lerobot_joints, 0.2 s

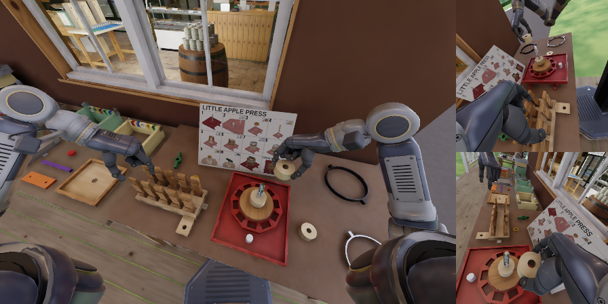R joints 65 59 -51 117 95 -98 9, 360 -174 269, -25 28 -93, 75 66 0, 30, tips 15 16 124, 15 75 125, 6 45 62, -10 43 56, -22 42 51. L joints 73 76 -62 101 117 -102 -34, 348 250 275, -24 -6 -97, -26 97 1, 42, tips 15 -8 124, 15 -86 126, 6 -43 74, -10 -40 66, -22 -39 60. Torso joints 563. Base. Camera 110 -2 640, 65 -2 -76, -2 -100 0
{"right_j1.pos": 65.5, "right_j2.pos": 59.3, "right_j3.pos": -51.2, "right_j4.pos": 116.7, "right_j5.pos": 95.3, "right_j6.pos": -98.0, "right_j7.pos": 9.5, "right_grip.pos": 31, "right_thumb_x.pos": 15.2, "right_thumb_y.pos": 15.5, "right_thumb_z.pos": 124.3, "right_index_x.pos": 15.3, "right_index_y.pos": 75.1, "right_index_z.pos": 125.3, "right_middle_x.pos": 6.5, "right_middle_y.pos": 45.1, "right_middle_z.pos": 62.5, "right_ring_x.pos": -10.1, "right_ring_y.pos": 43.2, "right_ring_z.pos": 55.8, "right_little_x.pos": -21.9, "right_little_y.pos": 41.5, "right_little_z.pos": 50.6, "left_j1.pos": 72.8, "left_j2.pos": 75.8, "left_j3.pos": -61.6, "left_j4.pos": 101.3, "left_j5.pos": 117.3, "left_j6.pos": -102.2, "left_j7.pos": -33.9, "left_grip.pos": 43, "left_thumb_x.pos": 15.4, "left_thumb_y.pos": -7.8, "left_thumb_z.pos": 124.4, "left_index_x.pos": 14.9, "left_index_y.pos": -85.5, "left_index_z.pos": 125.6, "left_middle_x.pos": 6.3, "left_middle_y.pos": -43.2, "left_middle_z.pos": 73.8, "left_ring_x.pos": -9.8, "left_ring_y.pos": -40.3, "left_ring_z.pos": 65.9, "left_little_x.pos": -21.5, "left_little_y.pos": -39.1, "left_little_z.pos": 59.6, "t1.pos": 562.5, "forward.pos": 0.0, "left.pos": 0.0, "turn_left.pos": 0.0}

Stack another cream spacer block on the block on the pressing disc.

{"right_j1.pos": 61.1, "right_j2.pos": 62.3, "right_j3.pos": -49.6, "right_j4.pos": 121.5, "right_j5.pos": 96.4, "right_j6.pos": -96.4, "right_j7.pos": 19.4, "right_grip.pos": 15, "right_thumb_x.pos": 16.3, "right_thumb_y.pos": 35.7, "right_thumb_z.pos": 120.9, "right_index_x.pos": 17.2, "right_index_y.pos": 54.9, "right_index_z.pos": 121.2, "right_middle_x.pos": 6.5, "right_middle_y.pos": 44.3, "right_middle_z.pos": 63.0, "right_ring_x.pos": -10.4, "right_ring_y.pos": 42.6, "right_ring_z.pos": 56.0, "right_little_x.pos": -21.3, "right_little_y.pos": 41.1, "right_little_z.pos": 50.9, "left_j1.pos": 72.8, "left_j2.pos": 75.8, "left_j3.pos": -61.6, "left_j4.pos": 101.3, "left_j5.pos": 117.3, "left_j6.pos": -102.2, "left_j7.pos": -33.9, "left_grip.pos": 43, "left_thumb_x.pos": 15.4, "left_thumb_y.pos": -7.9, "left_thumb_z.pos": 124.4, "left_index_x.pos": 15.0, "left_index_y.pos": -85.6, "left_index_z.pos": 125.6, "left_middle_x.pos": 6.3, "left_middle_y.pos": -43.3, "left_middle_z.pos": 73.3, "left_ring_x.pos": -9.8, "left_ring_y.pos": -40.3, "left_ring_z.pos": 66.0, "left_little_x.pos": -21.3, "left_little_y.pos": -39.0, "left_little_z.pos": 59.7, "t1.pos": 562.5, "forward.pos": -0.1, "left.pos": 0.0, "turn_left.pos": 0.0}
